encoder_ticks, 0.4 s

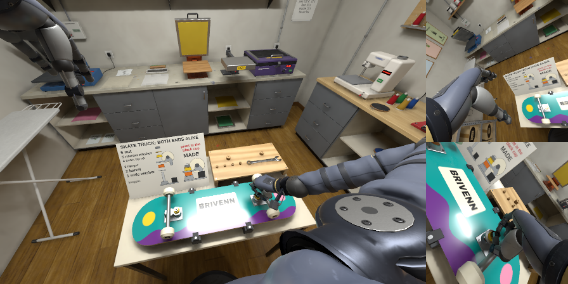R joints 50 90 -109 120 -13 -23 90, 325 -377 963, 0 0 -100, 97 24 0, 5, tips 18 32 107, 18 60 108, 6 45 64, -10 43 57, -21 41 52. L joints 129 26 -83 100 93 -97 74, 468 48 1504, 0 0 -100, -100 0 0, 96, tips 15 12 123, 21 -106 124, 4 -106 125, -13 -107 122, -28 -104 102. Torso joints 913. Base. Camera 123 -38 1628, 64 -33 -70, -46 -89 0
2622,3068,808,3413,1904,1790,3071,5,18,32,107,18,60,108,6,45,64,-10,43,57,-21,41,52,3512,2349,1104,3191,3105,940,2894,96,15,12,123,21,-106,124,4,-106,125,-13,-107,122,-28,-104,102,913,0,0,2048

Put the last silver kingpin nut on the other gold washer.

2618,3061,806,3406,1890,1787,3089,0,17,34,104,19,55,106,6,45,64,-10,43,57,-21,41,52,3511,2348,1103,3189,3105,941,2894,96,15,12,123,21,-106,124,4,-106,125,-13,-107,122,-28,-104,102,913,0,0,2048
